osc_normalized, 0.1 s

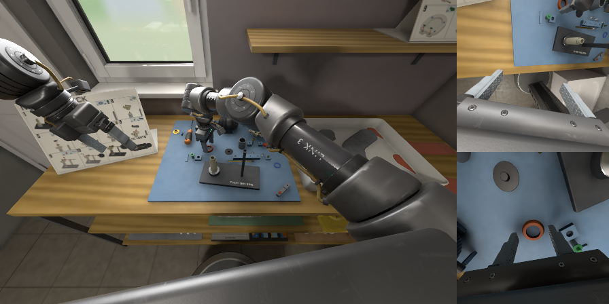R 638 1 860, 0 0 -100, -87 50 0, 57. L 450 245 1097, 0 -31 -95, -34 -89 29, 110. Base. Head -9 50. Camera 127 -13 1400, 64 -10 -76, -16 -99 0

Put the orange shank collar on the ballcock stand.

[-0.003, -0.002, -0.020, 0.000, 0.000, 0.000, -0.05, 0.000, 0.000, 0.000, 0.000, 0.000, 0.000, -1.00, 0.000, 0.000, 0.000, 0.000, 0.000]
